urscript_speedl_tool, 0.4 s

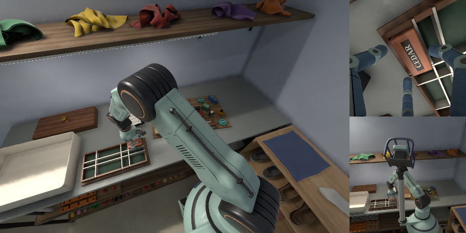R -252 699 345, 0 100 -1, -63 -1 -77, 74, tips 0 -45 147, 39 23 147, -39 22 146. Base. Head -19 53. Camera 765, 0 80 60, 100 0 0

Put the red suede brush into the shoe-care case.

speedl(in_tool([0.056, -0.164, -0.066, 0.00, -0.01, 0.06]), a=5)
rq_move(116)
set_thumb([0.000, 0.000, 0.000])
set_index([0.000, 0.000, 0.000])
set_middle([0.000, 0.000, 0.000])
set_base([0.000, 0.000, 0.000])
set_head([0.00, 0.00])
